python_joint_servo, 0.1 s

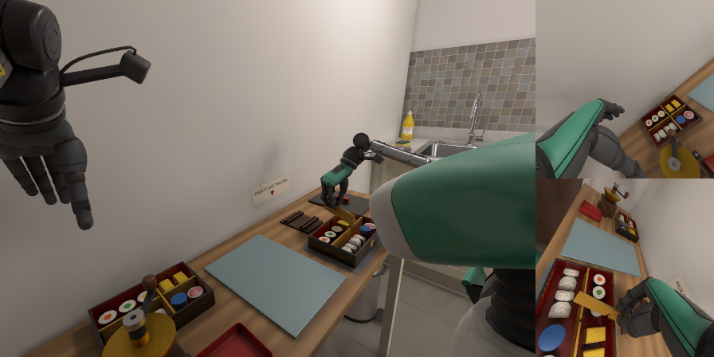R joints 121 68 -91 78 124 -84 -55, 562 -352 107, 0 0 -100, 38 92 0, 1, tips 15 39 124, 24 53 125, 6 56 125, -10 41 59, -21 40 53. L joints 144 54 -80 81 -91 101 -152, 541 301 348, 1 0 -100, -100 0 -1, 96, tips 15 12 123, 21 -106 124, 4 -106 125, -13 -107 122, -28 -104 102. Torso joints 139. Camera 130 309 488, 71 -61 -34, -66 -75 -5
right.servo_j([2.117, 1.184, -1.592, 1.355, 2.157, -1.459, -0.962])
right.gripper.move(0.001)
right.move_thumb(0.015, 0.039, 0.124)
right.move_index(0.024, 0.053, 0.125)
right.move_middle(0.006, 0.056, 0.125)
right.move_ring(-0.010, 0.041, 0.059)
right.move_little(-0.021, 0.040, 0.053)
left.servo_j([2.521, 0.937, -1.394, 1.420, -1.587, 1.767, -2.660])
left.gripper.move(0.096)
left.move_thumb(0.015, 0.012, 0.123)
left.move_index(0.021, -0.106, 0.124)
left.move_middle(0.004, -0.106, 0.125)
left.move_ring(-0.013, -0.107, 0.122)
left.move_little(-0.028, -0.104, 0.102)
torso.move(0.139)

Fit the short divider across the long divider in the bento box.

right.servo_j([2.144, 1.160, -1.634, 1.308, 2.230, -1.556, -1.129])
right.gripper.move(0.000)
right.move_thumb(0.016, 0.044, 0.122)
right.move_index(0.023, 0.050, 0.125)
right.move_middle(0.006, 0.054, 0.125)
right.move_ring(-0.010, 0.040, 0.060)
left.servo_j([2.522, 0.936, -1.393, 1.418, -1.587, 1.769, -2.661])
